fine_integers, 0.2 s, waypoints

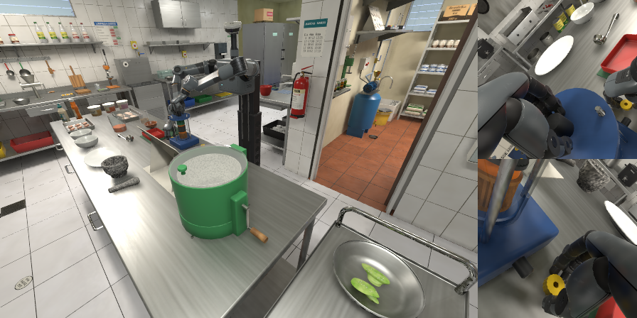R 610 -156 18, -1 0 -100, 94 35 -1, 27, tips 16 24 124, 25 69 125, 6 67 125, -14 43 56. L 582 -18 237, 0 -1 -100, -94 34 0, 28, tips 17 -24 123, 25 -68 125, 6 -68 125, -13 -40 66. Base. Camera 1233 1224 656, -60 -61 -51, -70 71 -3
60987,-15561,1807,-17911,-25687,22,2713,1636,2393,12359,2547,6855,12520,560,6658,12454,-1359,4307,5597,58202,-1850,23722,17975,-25712,73,2760,1665,-2363,12340,2541,-6788,12486,560,-6759,12482,-1310,-4017,6647,0,0,0

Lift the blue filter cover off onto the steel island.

61000,-15573,2962,-17946,-25661,41,4275,1638,1611,12360,2647,7655,12521,560,7664,12452,-1359,4057,6097,58205,-1845,23724,18000,-25698,53,2008,1665,-2770,12341,2567,-6555,12472,560,-6154,12483,-1333,-4044,6611,-2,0,-1
